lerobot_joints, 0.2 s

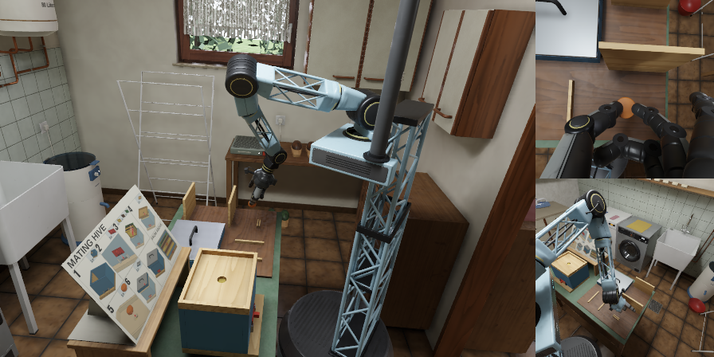R joints -45 73 -32 134 -32 -52 127, 516 98 166, 33 14 -94, 49 -87 4, 13, tips 0 -15 179, 30 109 168, 0 22 180, -30 -25 119. Torso joints 832. Camera -323 1296 1012, 48 -76 -45, -83 -56 6
{"j1.pos": -45.1, "j2.pos": 73.2, "j3.pos": -32.4, "j4.pos": 134.0, "j5.pos": -32.4, "j6.pos": -51.5, "j7.pos": 126.9, "grip.pos": 9, "thumb_x.pos": 0.0, "thumb_y.pos": -14.9, "thumb_z.pos": 178.8, "index_x.pos": 30.3, "index_y.pos": 109.3, "index_z.pos": 168.1, "middle_x.pos": 0.0, "middle_y.pos": 21.8, "middle_z.pos": 179.9, "ring_x.pos": -30.3, "ring_y.pos": -25.4, "ring_z.pos": 119.2, "t1.pos": 831.7}

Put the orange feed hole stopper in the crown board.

{"j1.pos": -50.7, "j2.pos": 68.4, "j3.pos": -30.8, "j4.pos": 136.3, "j5.pos": -30.0, "j6.pos": -47.2, "j7.pos": 129.1, "grip.pos": 0, "thumb_x.pos": 0.0, "thumb_y.pos": -6.9, "thumb_z.pos": 176.4, "index_x.pos": 30.3, "index_y.pos": 109.1, "index_z.pos": 168.1, "middle_x.pos": 0.0, "middle_y.pos": 9.7, "middle_z.pos": 175.8, "ring_x.pos": -30.3, "ring_y.pos": -25.3, "ring_z.pos": 119.3, "t1.pos": 831.3}
